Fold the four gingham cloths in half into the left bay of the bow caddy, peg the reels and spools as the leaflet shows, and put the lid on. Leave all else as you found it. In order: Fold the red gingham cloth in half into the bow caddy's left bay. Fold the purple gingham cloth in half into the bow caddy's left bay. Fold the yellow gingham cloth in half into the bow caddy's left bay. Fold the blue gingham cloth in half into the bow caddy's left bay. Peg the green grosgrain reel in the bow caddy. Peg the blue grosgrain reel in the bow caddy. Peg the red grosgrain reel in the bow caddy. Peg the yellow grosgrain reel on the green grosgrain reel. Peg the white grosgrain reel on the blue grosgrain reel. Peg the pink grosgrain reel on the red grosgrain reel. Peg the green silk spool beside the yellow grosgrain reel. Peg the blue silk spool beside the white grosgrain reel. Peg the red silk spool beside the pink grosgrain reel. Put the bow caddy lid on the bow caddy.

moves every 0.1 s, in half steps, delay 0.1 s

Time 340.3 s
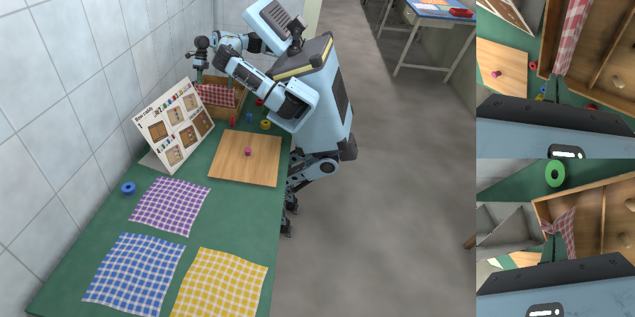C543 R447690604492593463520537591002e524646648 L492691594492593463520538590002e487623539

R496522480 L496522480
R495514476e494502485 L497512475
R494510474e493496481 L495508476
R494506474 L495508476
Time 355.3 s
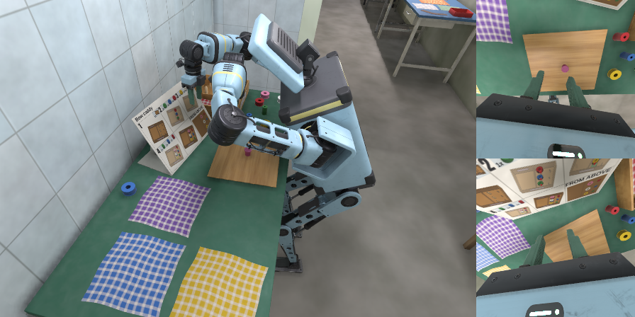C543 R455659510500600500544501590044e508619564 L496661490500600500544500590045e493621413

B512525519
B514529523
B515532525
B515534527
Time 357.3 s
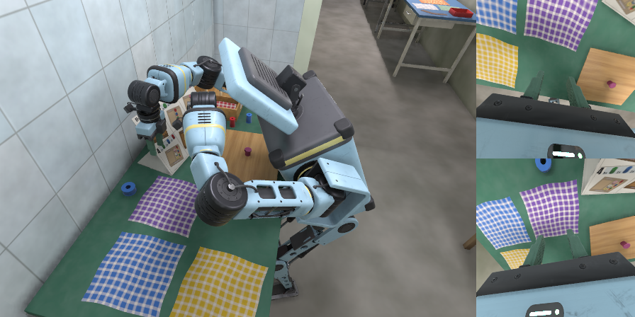C543 R432660431500600500521500598044e471619497 L477661422500600500521500598045e493621347

hold
R494516501 L494516499
R488534500500502500500 L488534498500502500500
R482554500 L480554497
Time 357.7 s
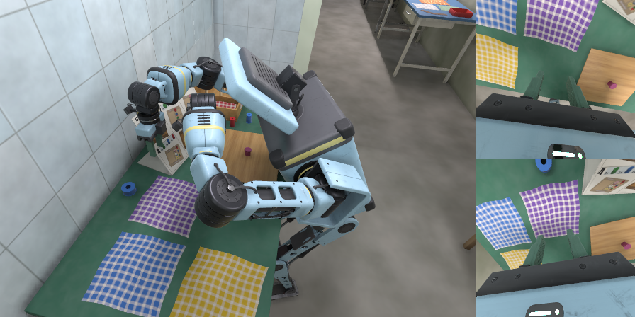C543 R431663431500600500521500598044e470621497 L476664421500600500522500598045e493623346

R478568499500502500500 L474566496500502500500
R474578498500504500500 L472576496500502500500
R472582498e489536490 L471582494500504500500
R470584498500504500500 L471584494
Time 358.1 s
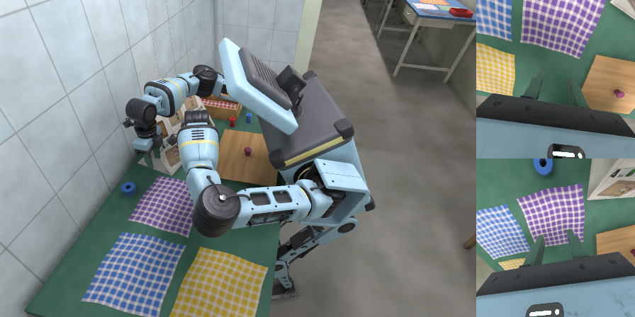C543 R425679431500600500523500597044e467629496 L470681420500600500524500597045e490632345

R470582500 L470584496500502500500e490540501
R472584500500502500500 L470584496500504500500
R472584500500504500500 L470584496
R474584498500504500500 L473584494500502502500
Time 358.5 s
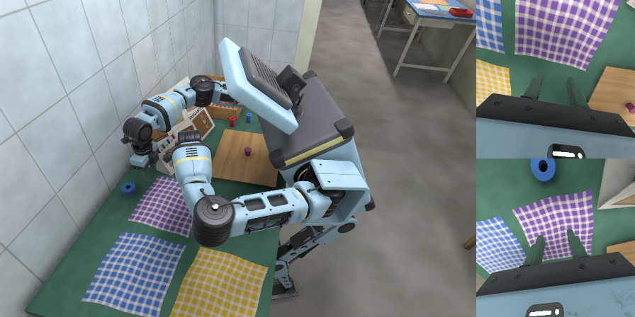C543 R419698431501600500526500597044e465640492 L463699419501600500526500597045e488642346

R476582499500504502500 L475582494500504502500
R482574500 L482572498e495534507
R490562501 L490562499e497528504
R496556501 L496554499e497526506
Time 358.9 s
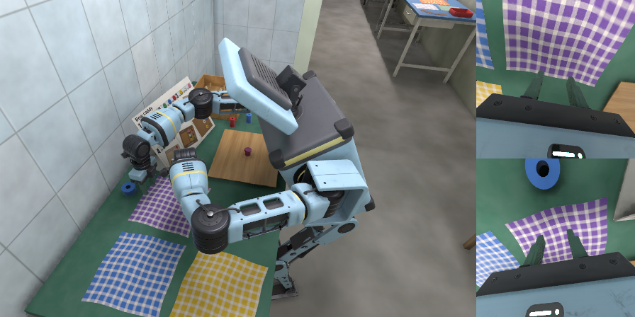C543 R415714431500600500528500596044e465650489 L459716419500600500528500596045e487651347

R500554500 L500554500
R500544498e501518490 L500544500
R500532498 L500532500
R500522500 L500522500
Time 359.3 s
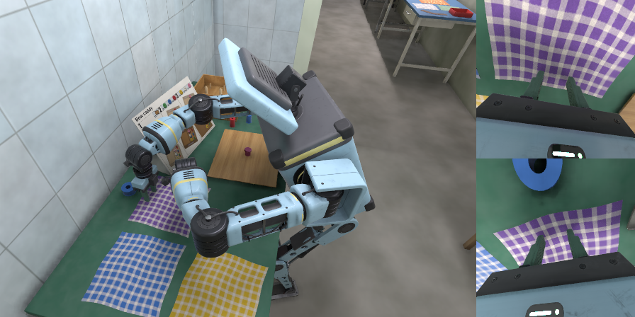C543 R415724430500600500527500596044e465654487 L459725419500600500527500596045e487656347

R502516502 L500516500
R500508500 L500508500
R500506500 L500506500
hold
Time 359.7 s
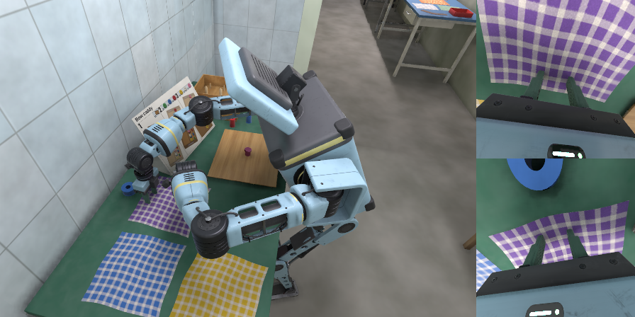C543 R415726431500600500528500596044e465656487 L459727419500600500527500596045e487657347

hold
R500506500500500500496 L500506500498500500492
hold
R500506500500500498496
